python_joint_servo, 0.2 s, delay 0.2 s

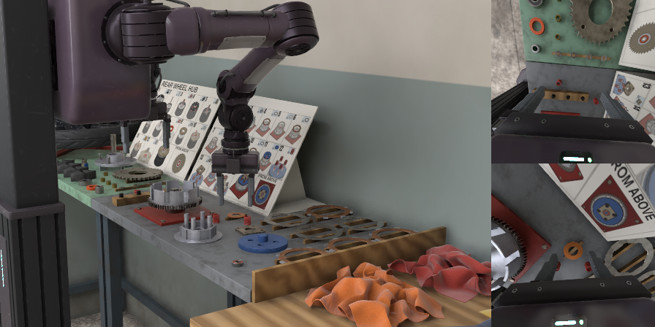R joints 93 12 -119 101 -62 -2 128, 391 -16 46, 0 0 -100, 77 -64 0, 60. L joints 116 86 -127 131 -80 -6 44, 321 335 134, 0 0 -100, 100 1 0, 110. Torso joints 761. Base. Camera -521 -1466 508, 53 82 -21, 84 -54 0
right.servo_j([1.619, 0.202, -2.071, 1.759, -1.078, -0.042, 2.228])
right.gripper.move(0.060)
left.servo_j([2.029, 1.501, -2.219, 2.283, -1.400, -0.105, 0.769])
left.gripper.move(0.110)
torso.move(0.761)
base.move(0.000, 0.000, 0.000)

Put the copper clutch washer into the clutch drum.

right.servo_j([1.560, 0.178, -2.104, 1.700, -1.043, -0.082, 2.199])
